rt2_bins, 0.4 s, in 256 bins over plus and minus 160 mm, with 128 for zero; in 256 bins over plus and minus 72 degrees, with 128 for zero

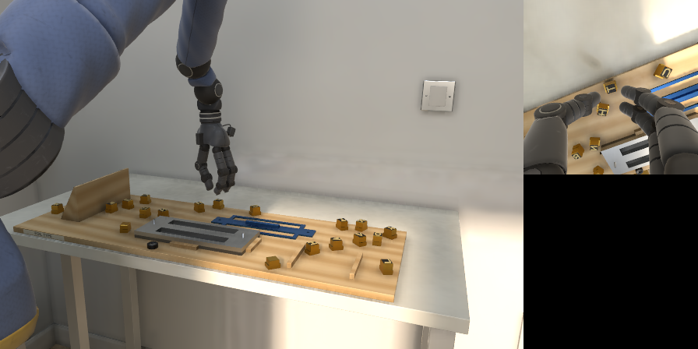R 831 -58 86, 0 -6 -100, -33 -94 6, 32, tips 0 -28 176, 15 26 178, -15 26 178. Base. Camera -232 -723 447, 87 42 -26, 44 -90 1

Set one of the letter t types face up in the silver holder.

0 127 127 98 128 128 128 214 128 132 127 128 125 127 128 125 127 128 128 128
